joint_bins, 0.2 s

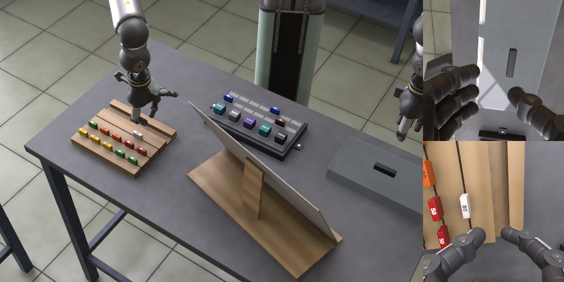R joints 90 54 -117 84 -66 6 -32, 517 -403 955, -8 3 -100, -88 46 8, 15, tips 0 -17 145, 23 100 132, 0 15 146, -23 102 129. L joints 105 33 -124 82 -70 17 -69, 587 277 1056, -6 3 -100, 89 -45 -7, 29, tips 0 24 145, 23 -23 147, 0 -23 147, -23 -23 147. Torso joints 891. Base. Camera 1553 -99 2075, -65 -8 -76, -11 99 -1

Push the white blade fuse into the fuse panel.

125 122 121 105 135 138 114 31 128 128 128 128 128 128 128 128 128 128 128 128 128 128 128 128 128 128 128 60 128 128 128 128 128 128 128 128 128 128 128 128 128 128 128 128
